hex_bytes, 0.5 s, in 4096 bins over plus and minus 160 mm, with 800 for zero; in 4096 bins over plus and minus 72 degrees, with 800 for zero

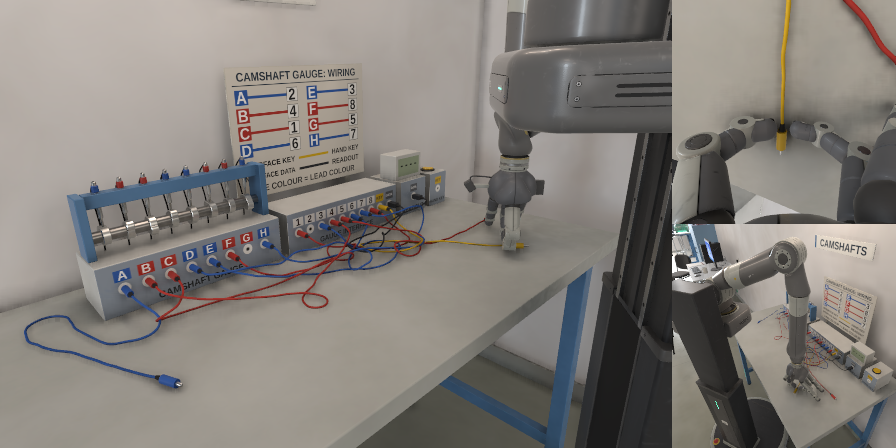R 379 397 967, 0 100 0, 24 0 97, 14, tips 0 -20 158, 30 124 157, 0 17 160, -30 125 156. Base. Camera 1255, -1 33 95, 100 4 0

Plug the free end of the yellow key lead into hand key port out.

7FC80080F80080080FFEC8008587FF80080080080079C802800800800800800800
